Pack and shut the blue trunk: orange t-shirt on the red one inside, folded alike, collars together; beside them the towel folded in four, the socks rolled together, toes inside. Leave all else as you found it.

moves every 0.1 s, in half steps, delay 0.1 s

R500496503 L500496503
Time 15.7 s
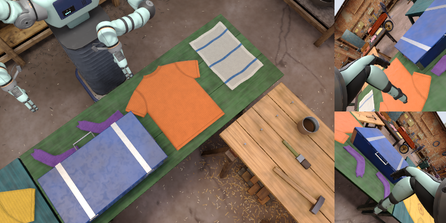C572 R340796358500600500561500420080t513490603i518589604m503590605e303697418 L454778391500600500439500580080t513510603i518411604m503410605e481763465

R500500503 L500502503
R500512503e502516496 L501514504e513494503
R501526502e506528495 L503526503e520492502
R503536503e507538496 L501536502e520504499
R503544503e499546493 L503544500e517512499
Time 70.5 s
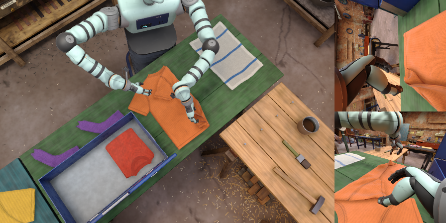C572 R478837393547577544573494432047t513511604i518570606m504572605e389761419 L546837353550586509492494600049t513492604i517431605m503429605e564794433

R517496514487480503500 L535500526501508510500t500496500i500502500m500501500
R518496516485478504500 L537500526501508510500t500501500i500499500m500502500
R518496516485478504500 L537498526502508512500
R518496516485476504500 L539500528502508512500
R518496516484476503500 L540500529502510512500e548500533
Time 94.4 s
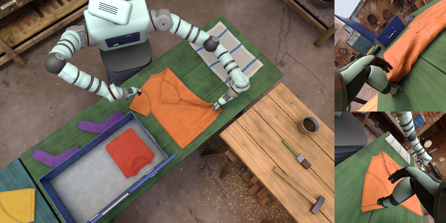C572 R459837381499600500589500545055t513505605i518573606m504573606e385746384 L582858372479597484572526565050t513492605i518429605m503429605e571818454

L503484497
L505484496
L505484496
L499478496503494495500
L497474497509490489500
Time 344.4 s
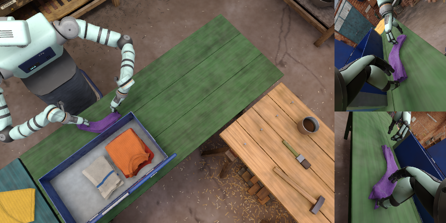C572 R384861348500600500599500483058t513504604i518575606m503575605e294837328 L435850370499600498558503581024t513479604i518442606m503442605e446823459

R498490501 L481494518502486499500
R500490500 L481494518500486500500
R500490500 L480494517500488500500
R501492502 L480494517503488500500
R501492502 L482494515503488500500
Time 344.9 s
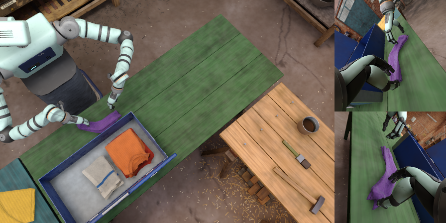C572 R385859348500600500599500483058t513504604i518575606m503575605e295836327 L430849374500600498547502589024t513479604i518442606m503442605e447823465

L483496511502490499500
R498494501 L485498510502492499500
L491498508
hold
hold
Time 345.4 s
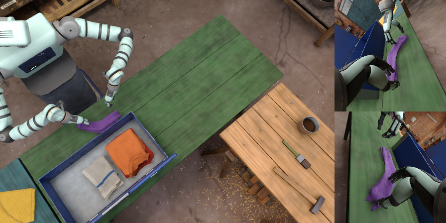C572 R385858348500600500599500483058t513504604i518575606m503575605e296835327 L427849377500600500539500592024t513479604i518442606m503442605e447821468

hold
R500500500
R503502500499500498500
R503506500
R501508502
R501508502
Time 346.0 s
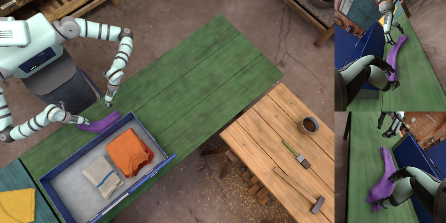C572 R386859348500600500599500483058t513504604i518575606m503575605e296836327 L427849377500600500539500592024t513479604i518442606m503442605e447821468

R503508500
R502508499
R500510500499500498500
R498510501
R498508501
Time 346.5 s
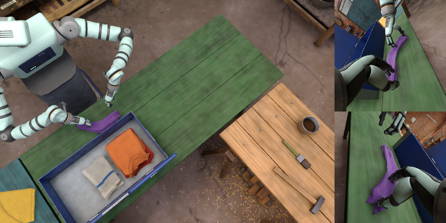C572 R387862348501600500599499483058t513504604i518575606m503575605e296838328 L427849377500600500539500592024t513479604i518442606m503442605e447821468

R498506501500500497500
R498504501
hold
R498498501
hold
hold
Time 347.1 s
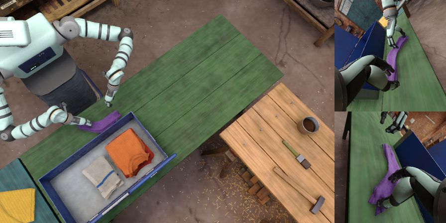C572 R387865348502600500599498483058t513504604i518575606m503575605e295840329 L427849377500600500539500592024t513479604i518442606m503442605e447821468

R500498500t500506500i500496500m500495500
hold
R502498499m500495500
R503498500t500505500i500496500m500495500
Rt500505500i500496500m500495500
R500498500t500505500i500496500m500495500
